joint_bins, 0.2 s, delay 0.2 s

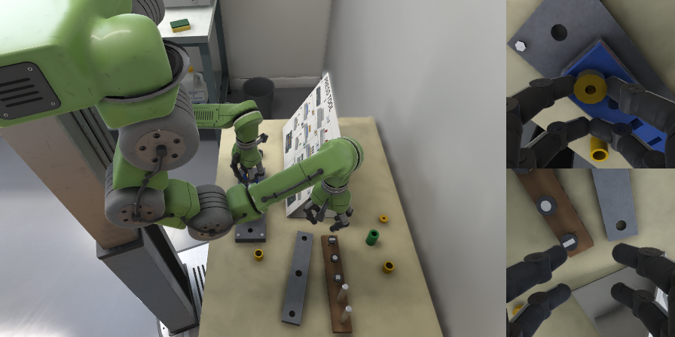R joints 4 -29 60 82 120 147 -17, 408 -220 151, 0 0 -100, -69 73 0, 35, tips 18 -26 146, 18 25 146, -18 25 146, -18 -26 147. L joints -35 -42 50 94 137 129 -74, 267 46 79, -7 -3 -100, 44 -90 0, 19, tips 18 17 146, 18 -18 146, -18 -7 142, -18 6 142. Torso joints 828. Base. Camera 113 -603 927, 17 62 -77, 94 -32 -5

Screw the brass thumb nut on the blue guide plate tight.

128 128 128 128 128 128 128 70 128 128 128 128 128 128 128 128 128 128 128 128 128 120 142 118 124 125 44 7 128 129 129 128 127 128 128 127 129 128 129 129 128 128 128 128
